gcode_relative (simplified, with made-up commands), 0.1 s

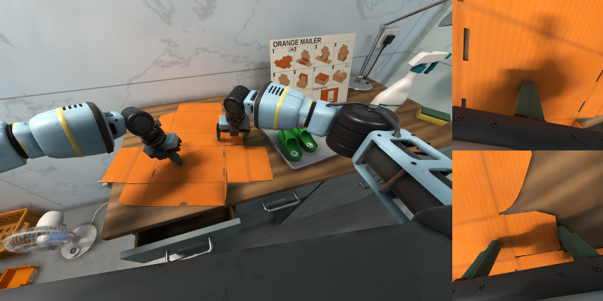R 630 -99 18, 19 3 -98, -11 -99 -5, 100. L 537 121 17, -2 -32 -95, -8 -94 32, 0. Base. Head -8 50. Camera 177 -11 483, 64 -9 -77, -14 -99 0

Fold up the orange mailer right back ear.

T1 G91 G1 X0.2 Y0.7 Z5.2 A2.7 B-1.0 C-0.2 S99.8
T2 G91 G1 X0.0 Y0.0 Z0.0 A0.0 B0.0 C0.0 S0.5
